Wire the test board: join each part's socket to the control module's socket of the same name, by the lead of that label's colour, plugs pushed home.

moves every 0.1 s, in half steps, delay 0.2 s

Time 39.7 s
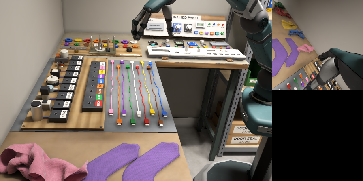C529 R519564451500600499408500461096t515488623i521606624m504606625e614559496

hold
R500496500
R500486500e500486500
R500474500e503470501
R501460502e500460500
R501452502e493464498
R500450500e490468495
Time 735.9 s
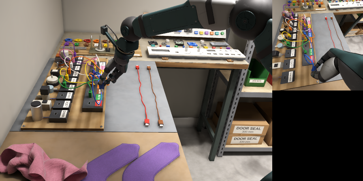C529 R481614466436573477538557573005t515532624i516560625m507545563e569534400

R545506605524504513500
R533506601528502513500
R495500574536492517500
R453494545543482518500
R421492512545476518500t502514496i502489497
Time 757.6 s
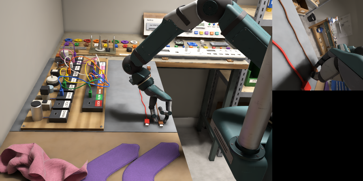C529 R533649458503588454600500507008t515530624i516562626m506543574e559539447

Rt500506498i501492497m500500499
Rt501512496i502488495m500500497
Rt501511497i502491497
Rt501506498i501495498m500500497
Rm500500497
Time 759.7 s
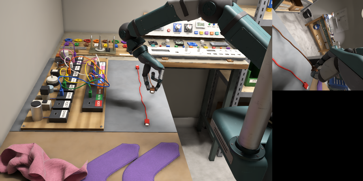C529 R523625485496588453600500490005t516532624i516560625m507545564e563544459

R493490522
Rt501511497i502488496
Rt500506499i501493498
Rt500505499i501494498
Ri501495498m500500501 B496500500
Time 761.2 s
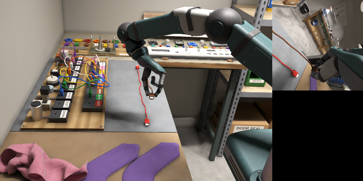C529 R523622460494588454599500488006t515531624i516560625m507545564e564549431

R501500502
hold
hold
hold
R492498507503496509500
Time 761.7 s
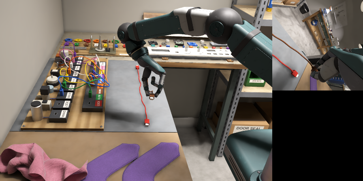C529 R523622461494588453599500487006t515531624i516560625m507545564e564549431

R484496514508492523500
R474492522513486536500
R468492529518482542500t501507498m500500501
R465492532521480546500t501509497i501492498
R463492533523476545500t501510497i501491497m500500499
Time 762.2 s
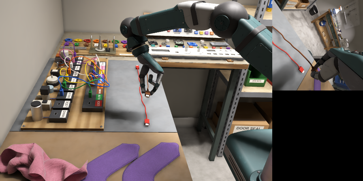C529 R518621465480589459598520496006t515531624i516560625m507545564e566544430

R460490532525476544500t501511497i501489497
R460492532526476542500t501512497i502487496
R462492531528474541500t501513496i502486495
R463494533532474540500
R463496533533476539500
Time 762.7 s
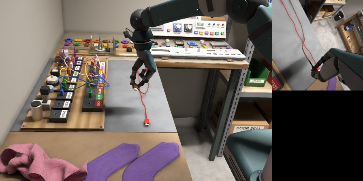C529 R506619475451582471578556528005t516532624i516560625m507545563e575531424

R463498533535476536500i502487496
R464502530536476534500
R468506529538474533500
R470510528539476530500
R470512528541478530500
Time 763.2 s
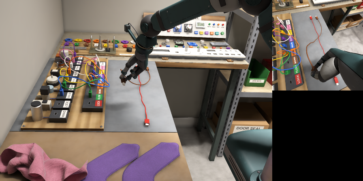C529 R496619483433572480550563560005t516533624i515560625m507545563e579526421

R470514528543478529500
R470514528544480527500
R470514528546480526500
R467516527548482525500
R467516527549484524500
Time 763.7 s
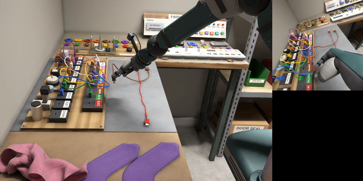C529 R486621491419557491518539590005t516533624i515560626m507545563e578528423

R469516526549486523500
R474514522541490519500
R481510518531494514500
R491504510518498508500t501511497i502488496
R499502503t501509497i502490496
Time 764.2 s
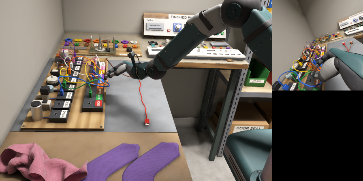C529 R478624498411545501503505600005t516533624i515560626m507545563e572536428

R500500500501500502500t500505499i501494498
hold
Rm500500501
R500502500
R494514500502498499500
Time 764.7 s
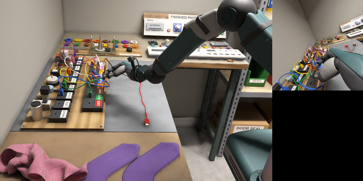C529 R477624498409542502502500600006t515532624i516560625m507545563e570539430

R485530499503496497500
R471542498503496497500
R463544497501496497500
R463534499500496500500
R467520497500496500500
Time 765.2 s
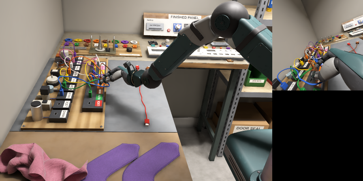C529 R472632498410544500499498600006t515532624i516560625m507545564e566547431

R473508497
R478504499
R484502502
R487502500498500501500
hold
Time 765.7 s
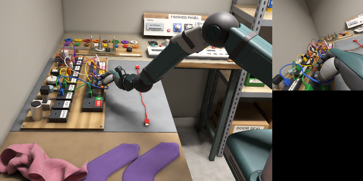C529 R465635498410544498497498600006t515532624i516560625m507545564e562552432

hold
hold
hold
hold
hold
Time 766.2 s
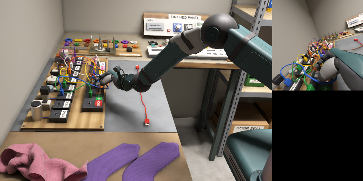C529 R464635497410544498497499600006t515532624i516560625m507545564e562553432

R500504500501500497500
R498506501
R498506501
R500504500
R499504498
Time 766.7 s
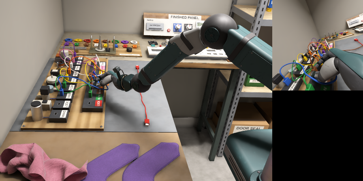C529 R464636498410544498497499600006t515532624i516560625m507545564e562553432

R499504498
R500504500
R500504500
R498506501499500498500i501492498
R497506499t500508498i501491498
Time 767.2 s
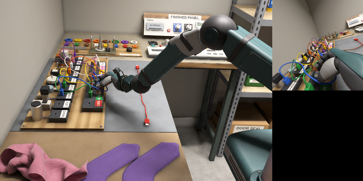C529 R464637497410544498497499600006t516532624i516560625m507545564e562554432

Rt500510497i501490497
R499504498500500500500t500512497i502488496m500500499
Rt500513496i502486495
Rt501515496i503485495
R500504500t501516495i503484494
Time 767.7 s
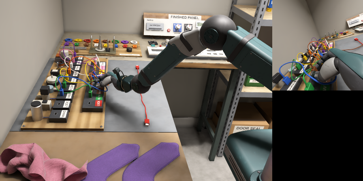C529 R464637497410545497496499600005t516532624i516559625m507545563e561554432

R500506500t501517495i503483494
R501508502
R500510500
R499510498
R499510498
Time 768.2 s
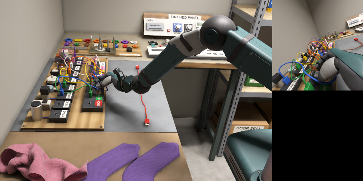C529 R464638498410544498497498600005t517532624i517559625m507545563e561555432

R500512500
R500512500
R499512498
R499514498
hold
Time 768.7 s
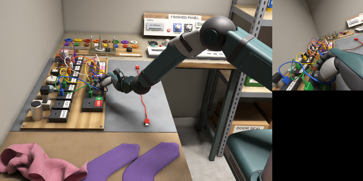C529 R464638498410544498497498600005t517532624i517559625m507545563e561555432

hold
hold
R500504500t500515495i502485494m500500501
R500498500t499507497i500494497m500499505
Rt498498499i499504499m499499510
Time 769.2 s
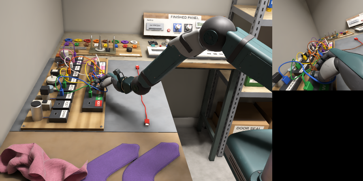C529 R464638497410544498497498600005t517532624i517559625m507545563e561555432

Rt498495500i498507500m499500506
Rt499495501i499507501m500500503
R500498500t499496501i499506501m500500502
R498490501t500498500i499505500m500500502
R497482499i499504500m500500502
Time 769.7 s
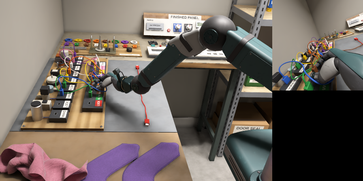C529 R464638497411545497496499600012t515527624i515565625m506544571e561554432

R496478500m500500502
R496478500
hold
R499496498
Ri500499500
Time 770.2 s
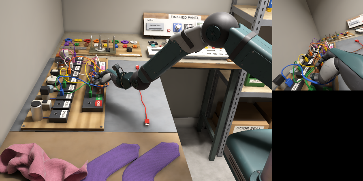C529 R463633497411545497496499600015t515526624i515569625m506543574e562552431

Ri500498500
Rt500504500i500495500
Ri500495500
Rt500504500i501495500
Rt500503500i501495500
Rt500503500i501495500
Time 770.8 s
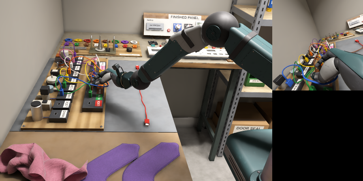C529 R463633497411545497496499600009t515530624i515564625m506543574e562551431

Rt500503500i500495500
Rt500504500i500496500
Rt500504500i500497500
hold
Rt500503499i501495499
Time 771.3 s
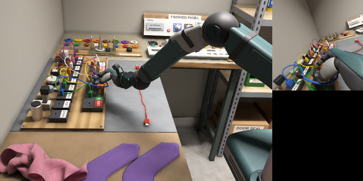C529 R463633497411545497496499600001t515534624i516558626m506543574e562551431

Rt500501500i500499500
Rt500504499i501495498
Rt500508498i501492497m500500497
R500500500t500504499i501495499
Rm500500497
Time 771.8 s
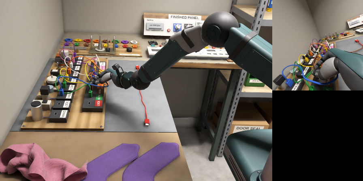C529 R463633497411545497496499600000t516538624i516555625m506543574e562552431

R500502500t500502499i501496499m500500497
R502506499m500500497
R502510499i500497499
R500516500
R500522500
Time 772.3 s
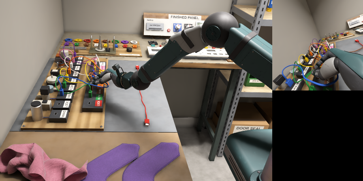C529 R463634497410544497496499600000t516537624i517553625m506543568e562552431

R500526500499500498500
R502530499
R501532497
R501534497
R501534497t497505499i500496499
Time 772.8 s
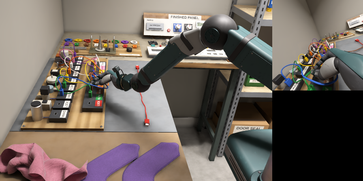C529 R463635497410543498496498600000t518537624i517554625m506543568e561554432

R499528498m500501499
R499526498i500495498
R499522498t497504499i500496498
R499516498t497503499i500497499
R499506498m500499501
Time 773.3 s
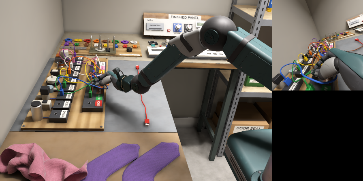C529 R463636497410543498496498600000t518537624i517554625m506544567e561555432

R499500498t497504499i500496499
R500498500
Rt498502500i500496499
Ri501497499m500500501
hold
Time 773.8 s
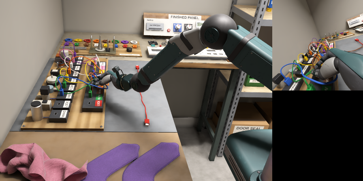C529 R463636497411545497496499600000t516537624i516555626m506543568e562553432

Rt499501499m500500502
Rt499499500i499500500m500500502
R500500500t499494500i499506500m500500504
Rt499491500i499510500m500500502
Rt499491500i499510500m500500502
Rt499495500i499509500m500500502
hold
Ri499505500
